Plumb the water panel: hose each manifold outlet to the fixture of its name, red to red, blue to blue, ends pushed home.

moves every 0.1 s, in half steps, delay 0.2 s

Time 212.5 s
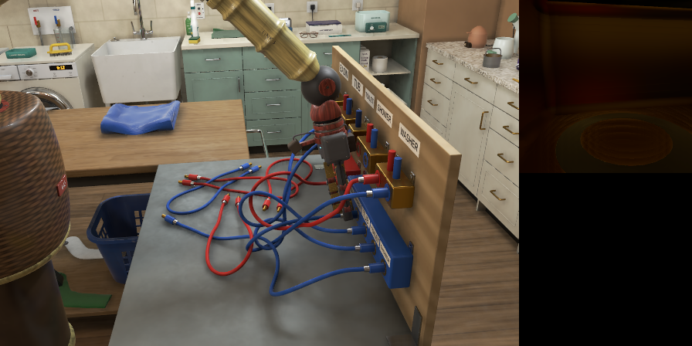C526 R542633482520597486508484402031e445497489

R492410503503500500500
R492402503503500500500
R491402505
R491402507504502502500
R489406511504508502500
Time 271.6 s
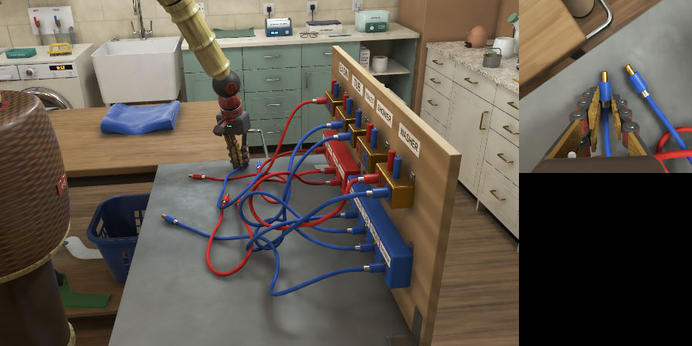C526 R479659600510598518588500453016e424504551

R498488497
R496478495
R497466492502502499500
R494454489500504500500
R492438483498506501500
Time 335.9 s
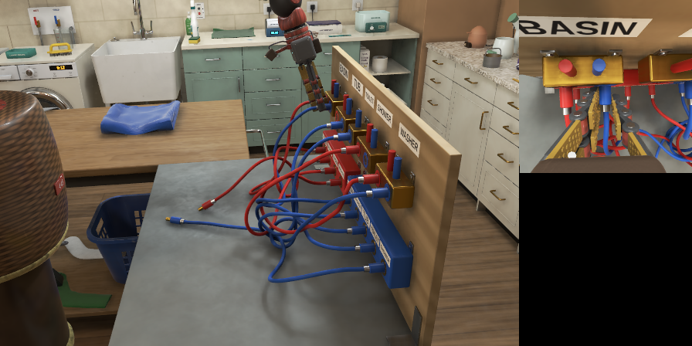C526 R536599559531595497507494400016e432478525

R513492497519504495500
R503492498510504497500
R496492498504504499500
R493492498
hold
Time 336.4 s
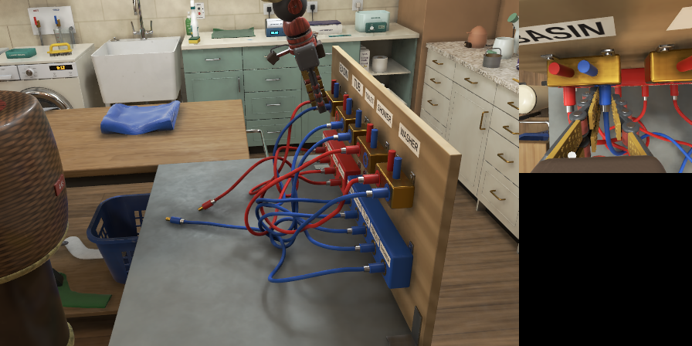C526 R536599558530594516507515401016e432475519

hold
R495494497502502499515
hold
hold
hold
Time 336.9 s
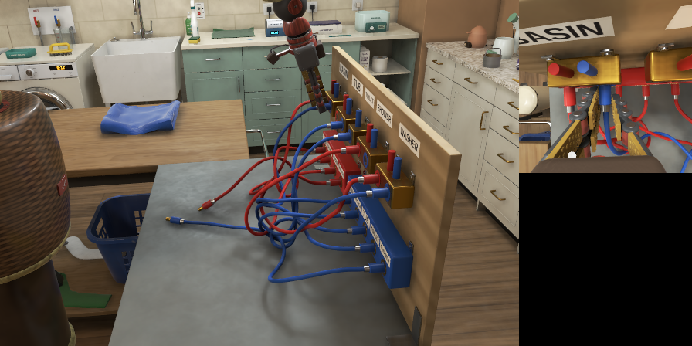C526 R536599558530594516506515401016e432473519

hold
hold
hold
hold
hold
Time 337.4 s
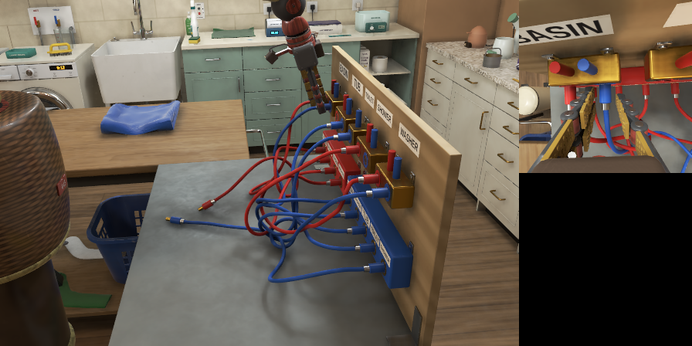C526 R536598558530594516506515401031e432473519

hold
hold
hold
hold
R495488497498500501500
R491480495
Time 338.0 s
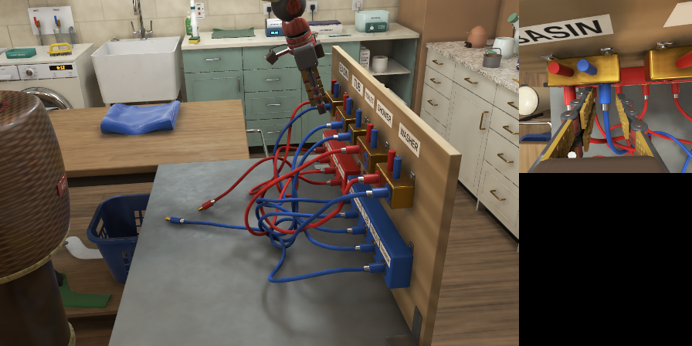C526 R536598558530594516506515401031e432473519

R487468493497498500500
R481460489497494500500
R472458487496486501500
R464460483496476501500
R452466481495462504500
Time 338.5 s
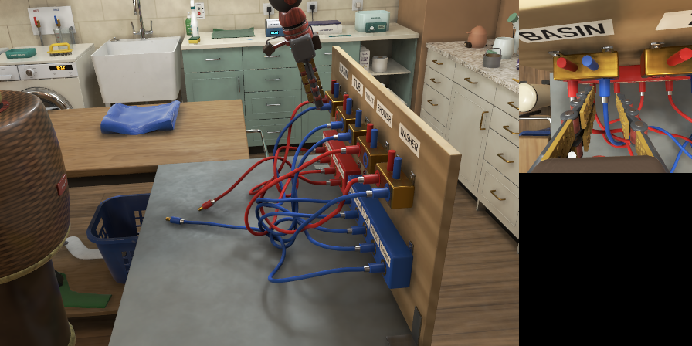C526 R532591557529595515511512401031e428467518

R446472479494450505500
R438486480494436505500
R433498479494426505500
R429510477494418505500
R429516477494416505500
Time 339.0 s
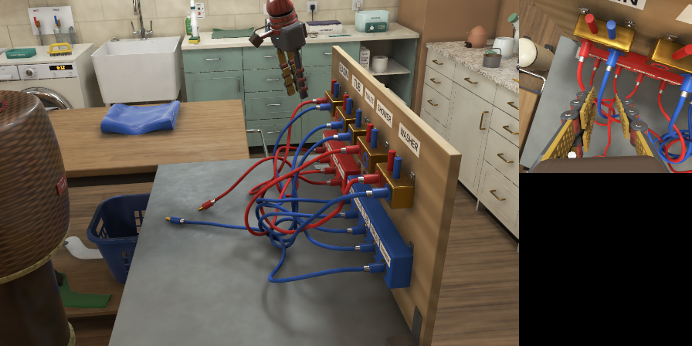C526 R518587552518596521555508417031e423458512

R426524477492414506500
R426530477492414503500
R427536475493414501500
R427540475492416499500
R429540477490416497500
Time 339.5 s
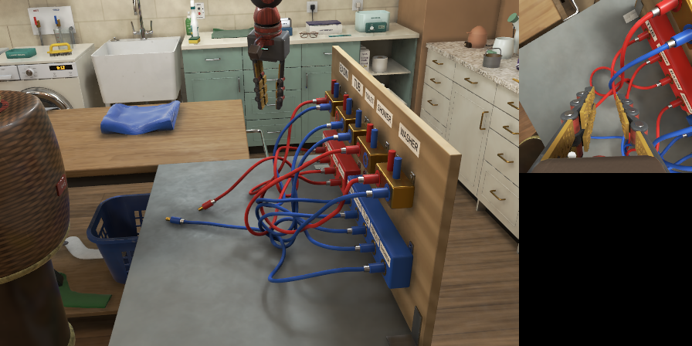C526 R500594547499598520598506479031e422458510

R427544475492414496500
R427546475495414497500
R427546475495416497503
R430544476495416494500
R430546476497414492500
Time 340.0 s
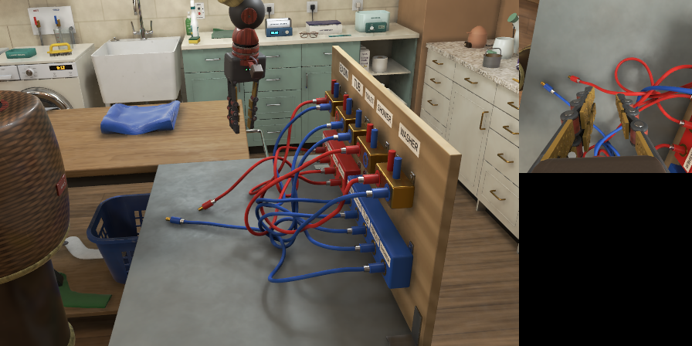C526 R481606541491599509585503553031e420459513

R429546477497414492500
R429544477498416491500
R436540479499422493500
R441536480501430494500
R452530484501442494500
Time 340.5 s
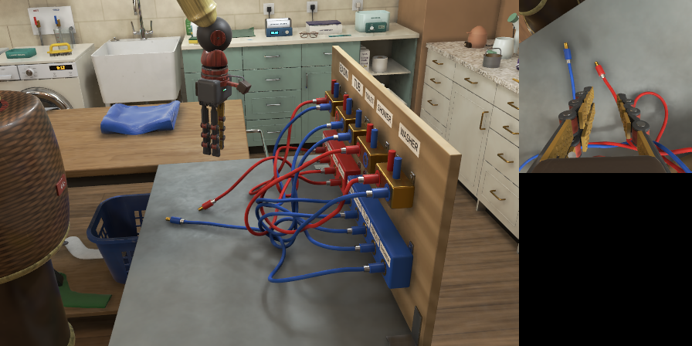C526 R464619535495600500525501597034e416459516

R462524487502452496500
R471516489502466499500
R480510490502478499500
R491502495
hold
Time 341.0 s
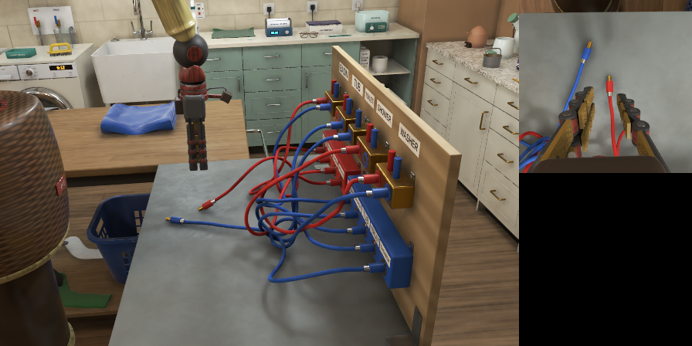C526 R455626533498600500486500599034e415461517

R499496498500500500500
hold
R499498498
R500508500
R507522502500504497500
R515542506500508497500
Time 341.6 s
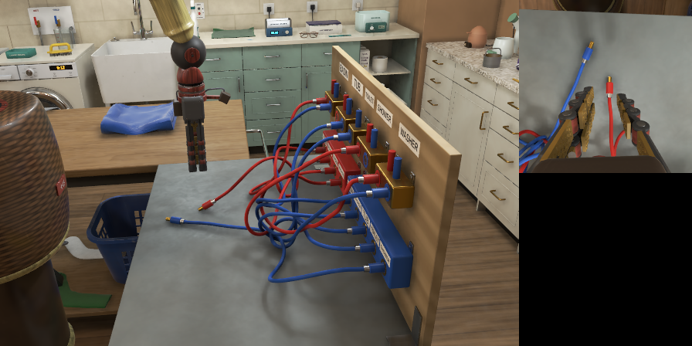C526 R455626533498600500485500599034e416461517

R520560510500508497500
R521574511500508497500
R520580510502508496500
R512574506502506496500
R507562502502504496500
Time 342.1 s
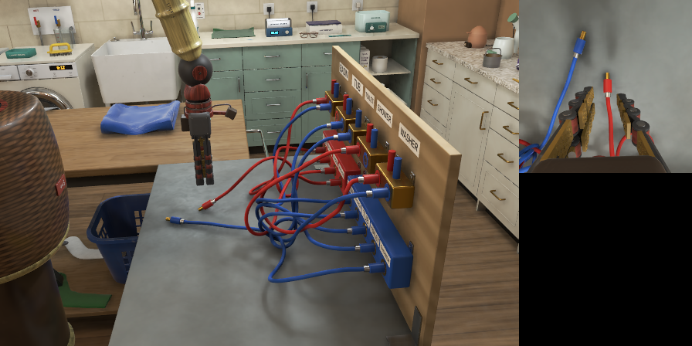C526 R460641535500600500491500600034e424476521

R502544499500502497500
R499530498
R497518500
R497508500
R499502498
